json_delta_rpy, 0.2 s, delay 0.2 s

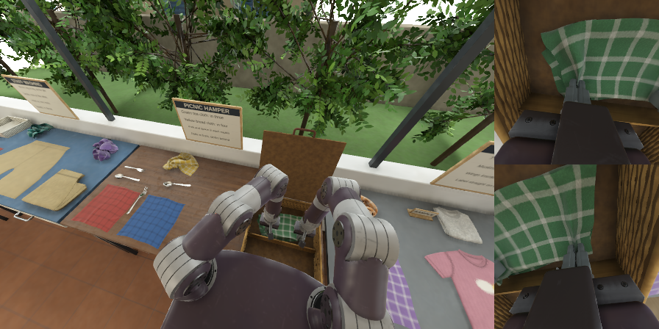R 384 -173 41, 0 0 -100, 0 -100 0, 7. L 380 -2 43, 0 0 -100, -1 -100 0, 5. Base. Head 15 48. Camera 20 19 954, 64 17 -75, 26 -97 0

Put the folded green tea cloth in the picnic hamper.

{"right": {"position": {"x": 2.7, "y": 2.4, "z": -5.2}}, "left": {"position": {"x": 3.3, "y": 2.5, "z": -4.9}, "rotation": {"roll": -0.5, "pitch": -0.1, "yaw": 0.3}, "grip": 0.07}}
